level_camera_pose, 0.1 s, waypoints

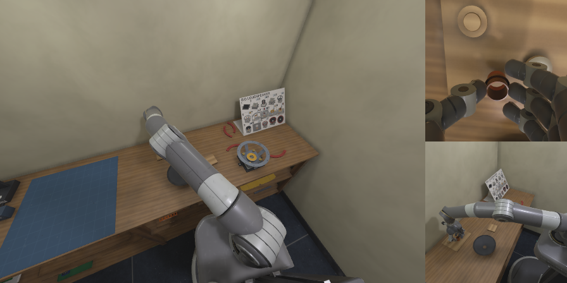R -333 791 643, 0 100 0, 92 0 40, 24, tips 0 -23 176, 30 18 177, 0 24 178, -30 21 178. Base. Camera 865, 0 75 66, 100 0 0
R417698411500600500592500540024t500500500i500500500m500500500r500500500 B500500500

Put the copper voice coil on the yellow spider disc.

R431686409500600501592500540009t500504499m500495499
